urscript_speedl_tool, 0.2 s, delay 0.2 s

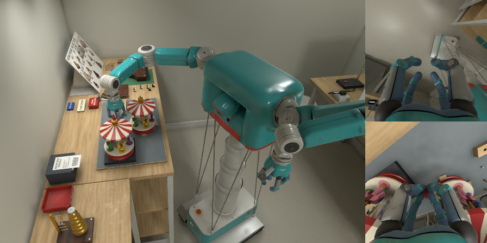R -317 887 1053, 5 100 -2, 91 -4 42, 8, tips 0 -11 122, 10 0 123, 0 10 123, -11 0 122. L 321 755 562, 0 100 1, -100 0 6, 30, tips 0 22 123, 22 0 123, 0 -21 123, -22 0 123. Base. Camera 1010, 1 65 76, 100 -2 0

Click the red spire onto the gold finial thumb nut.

speedl(in_tool([0.009, 0.107, -0.207, 0.00, 0.02, 0.02]), a=5) # right
rq_move(255) # right
set_thumb([0.000, 0.000, 0.000]) # right
set_index([0.000, 0.000, 0.000]) # right
set_middle([0.000, 0.000, 0.000]) # right
set_ring([0.000, 0.000, 0.000]) # right
speedl(in_tool([0.000, 0.000, 0.000, 0.00, 0.00, 0.00]), a=5) # left
rq_move(194) # left
set_thumb([0.000, 0.000, 0.000]) # left
set_index([0.000, 0.000, 0.000]) # left
set_middle([0.000, 0.000, 0.000]) # left
set_ring([0.000, 0.000, 0.000]) # left
set_base([0.000, 0.000, 0.00])
